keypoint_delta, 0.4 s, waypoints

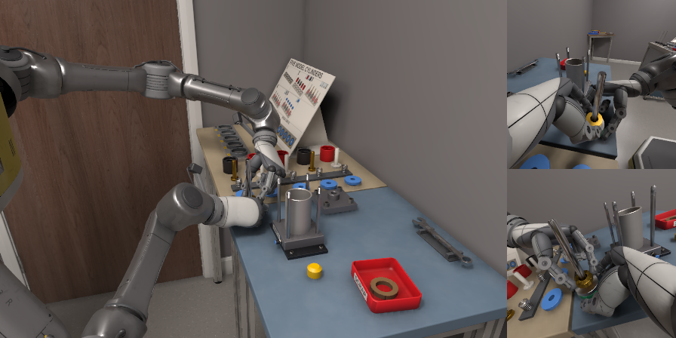R -17 485 810, 12 59 80, 99 0 -15, 27, tips 14 20 134, 17 77 135, 7 48 68, -11 47 60. L -15 450 815, -47 79 -39, -63 0 78, 17, tips 15 -27 134, 16 -72 135, 7 -49 68, -11 -47 60. Base. Camera 500, -1 42 91, 100 2 0

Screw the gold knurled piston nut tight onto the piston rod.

R500502500515500498484500503t502526494i503474492m500500500r500500500 L498500501499500501506501496t500502500i501498500m500500500r500501500 B500500500
